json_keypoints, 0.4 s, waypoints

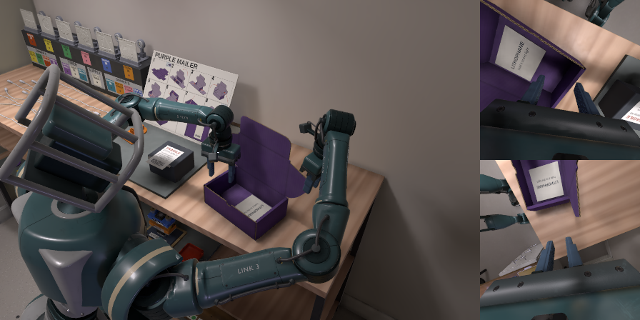R 521 -252 1084, 0 18 -98, 100 0 0, 23. L 468 38 974, 0 0 -100, -33 94 -1, 58. Base. Camera -134 -613 1726, 57 54 -61, 70 -71 2
{"right": {"points": [521.0, -273.7, 1202.2, 499.0, -252.2, 1084.2, 542.0, -252.2, 1084.1]}, "left": {"points": [467.5, 38.2, 1093.7, 455.0, 74.4, 973.5, 480.5, 0.7, 973.9]}, "base": [0.0, 0.0, 0.000]}

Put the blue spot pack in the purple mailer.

{"right": {"points": [520.9, -273.6, 1202.2, 498.9, -252.2, 1084.2, 542.0, -252.2, 1084.1]}, "left": {"points": [421.1, 195.0, 1103.6, 392.4, 221.5, 983.6, 449.3, 168.1, 983.6]}, "base": [0.0, -0.2, 0.000]}
